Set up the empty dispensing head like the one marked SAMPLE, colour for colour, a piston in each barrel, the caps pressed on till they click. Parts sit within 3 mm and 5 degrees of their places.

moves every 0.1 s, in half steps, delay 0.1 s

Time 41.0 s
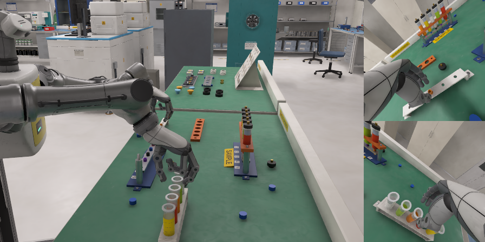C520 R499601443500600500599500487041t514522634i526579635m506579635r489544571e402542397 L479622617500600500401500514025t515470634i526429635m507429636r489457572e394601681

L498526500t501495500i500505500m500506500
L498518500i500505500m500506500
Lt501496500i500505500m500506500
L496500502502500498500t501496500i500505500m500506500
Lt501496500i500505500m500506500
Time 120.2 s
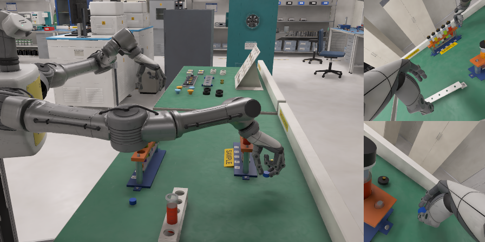C520 R569622495501600500599499487013t516535634i526562635m507565635r489544565e467571454 L468584614500600500400500506069t512492634i526407636m507406636r489456571e397568684

R402460548t502520493r500501497
R398464548t502520493m499490495r500501498
R398464548t502520493
R398464548t502520493r500502499
R400464548t502519493
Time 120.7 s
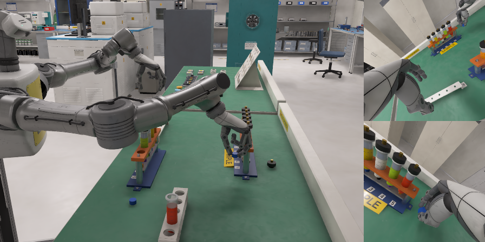C520 R544611507502600500599498487012t516535634i526562635m506565635r489545561e462564442 L468584614500600500400500506069t512492634i526407636m507406636r489456571e397568684

R400464548t502519493
R400464548t502519494
R400466548t502519494
R400464550t502519494
R398464550t502519493
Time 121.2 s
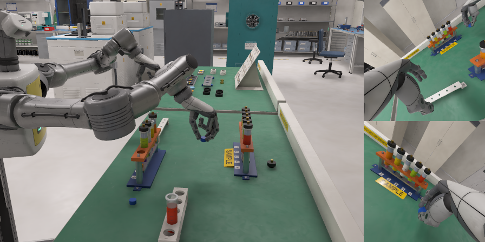C520 R519602519501600500599499487011t516536634i526562635m506565635r489547560e460557441 L468584614500600500400500506069t512492634i526407636m507406636r489456571e397568684

R398464550t502519493
R400466548t502518493
R400466548t501518494
R400466548t501518494
R404468548t501518494
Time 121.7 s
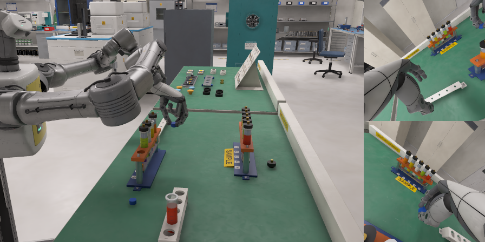C520 R496595531501600500599499487011t516536633i526561635m506566635r489547560e463551448 L468584614500600500400500506069t512492634i526407636m507406636r489456571e397568684

R416476541t502518493
R435494531t502519493
R460506518t502519493
R481510508t502518494
Rt501518494
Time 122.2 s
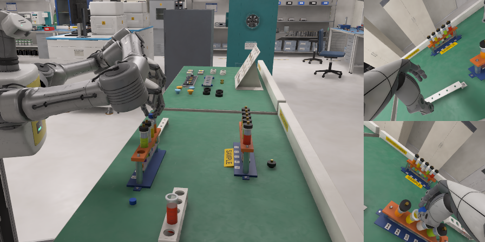C520 R475590541501600500599499487011t516536633i526562635m506565635r489547560e466547460 L468584615500600500400500506069t512492634i526407636m507406636r489456571e397568684

R498502498t502518494
Rt502518494
Rt502519493
Rt502519493
R498500498t502518494
R496506500t502518494
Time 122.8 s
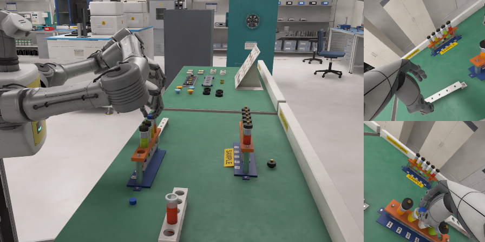C520 R474591542500600500599500487011t516536633i526562635m506565635r489547560e466547461 L468584614500600500400500506069t512492634i526407636m507406636r489456571e397568684

R496510502t502518494
R496512502t502518493
R496512500t501511497i498495498m500493498
R498508498t500502500i500499500m500499500
R498504498t500499500i500501500m500501500
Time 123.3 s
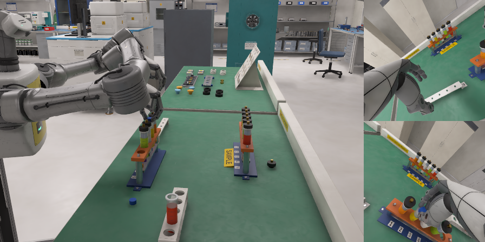C520 R474594542500600500599500487011t516536633i526562635m506566635r489547560e467549462 L468584615500600500400500506069t512492634i526407636m507406636r489456571e397568684

hold
Rt500500499i500501500m500501500
Rt500500499i500501500m500501500
Rt499497500i500505500m500504500
Rt499491501i501513500m501509500r500498504
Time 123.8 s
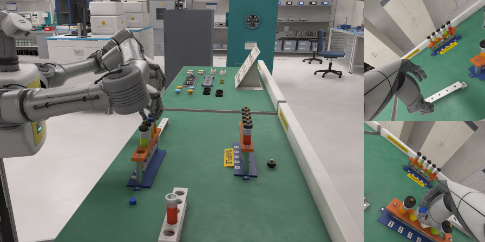C520 R474594542500600500599500487016t516534633i526564635m506568635r489547560e467549462 L468584614500600500400500506069t512492634i526407636m507406636r489456571e397568684

Rt499493501i500514500m501510500r500499505
Ri499509500m501508500r500499506
Ri499501500m501503500r500499506
R498494498i499498500m500498500
R500478496i500497500m500497500r500498504
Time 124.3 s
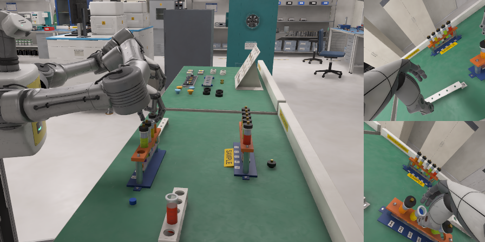C520 R474595542500600500599500487035t515526634i526577635m507578635r489545568e467549462 L468584614500600500400500506069t512492634i526407636m507406636r489456571e397568684

R501460490t500497500i500502500m500501500r500499502
R503444472t499496500i500504500m500504500
R509440449i500504500
R514456420
R518478402
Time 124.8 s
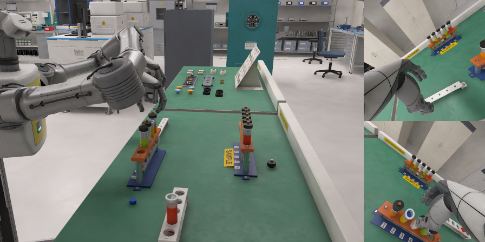C520 R475583535500600500599500487041t514523634i526579635m507580635r489543571e464544455 L468584615500600500400500506069t512492634i526407636m507406636r489456571e397568684

R522498393
R523510391
R522518393
R520520396
R520522396
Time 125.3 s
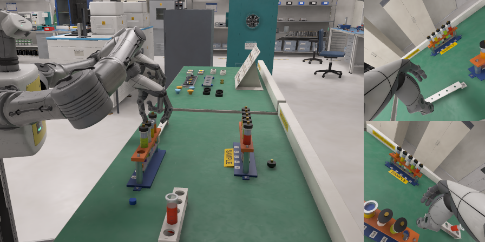C520 R481585507500600500599500487041t514522634i526579635m507580635r489543571e449545427 L468584614500600500400500506069t512492634i526407636m507406636r489456571e397568684

R522522395
R522520393
R522520395
R520520396
R520522396
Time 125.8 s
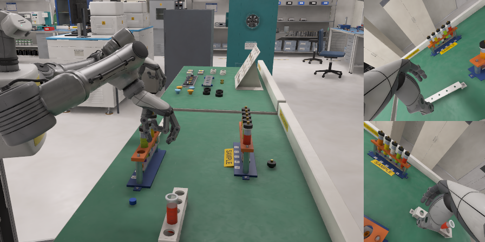C520 R487591480500600500599500487041t514522634i526579635m507580635r489543571e425547406 L468584614500600500400500506069t512492634i526407636m507406636r489456571e397568684

R520522396
R522520397
R522520397
R520520396
R518522398
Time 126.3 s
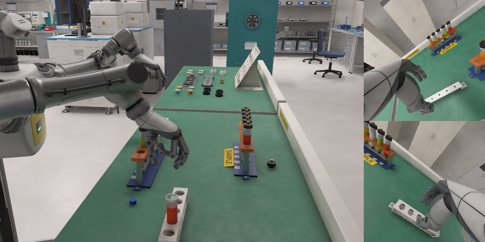C520 R493597452499600500599501487041t514522634i526579635m507580635r489543571e404542398 L468584614500600500400500506069t512492634i526407636m507406636r489456571e397568684

R519522404
R515528426
R509530451
R504522476
R499510494
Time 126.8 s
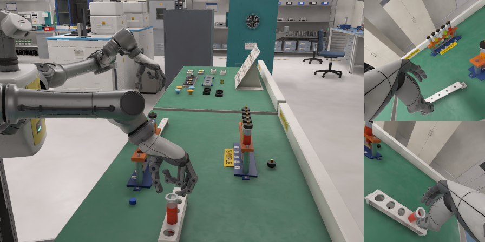C520 R497604432500600500599500487041t514522634i526579635m507580635r489543571e395539396 L468584614500600500400500506069t512492634i526407636m507406636r489456571e397569684

hold
R496498502
hold
hold
R498500502
R498514502
